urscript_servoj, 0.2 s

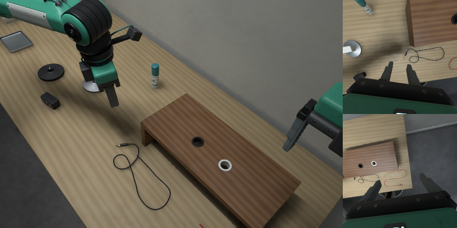R joints 94 49 -68 90 -87 115 -137, 611 -327 1125, 0 0 -100, 0 -100 0, 110. L joints 87 40 -81 115 85 -94 54, 532 133 973, 10 -3 -99, -34 -94 0, 39. Torso joints 591. Camera 295 -320 1470, 47 47 -75, 74 -67 4
servoj([1.6422, 0.8497, -1.1851, 1.5735, -1.5189, 2.0079, -2.3968]) # right
rq_move(0) # right
servoj([1.5137, 0.6910, -1.4149, 1.9986, 1.4901, -1.6380, 0.9485]) # left
rq_move(165) # left
set_torso([0.591])

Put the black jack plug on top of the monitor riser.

servoj([1.4354, 0.6736, -1.4568, 2.0261, 1.3684, -1.5536, 0.8877]) # left
rq_move(177) # left
